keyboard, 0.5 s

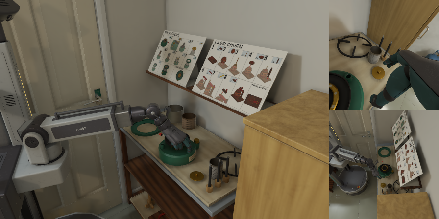R 61 675 990, 15 96 25, 79 4 -61, 86, tips 15 -3 122, 24 97 121, 6 98 123, -9 31 78, -18 32 70. Base. Camera 845, -1 43 90, 100 3 0

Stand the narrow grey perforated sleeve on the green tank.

> d60 f1 s18 i3 e32 l5
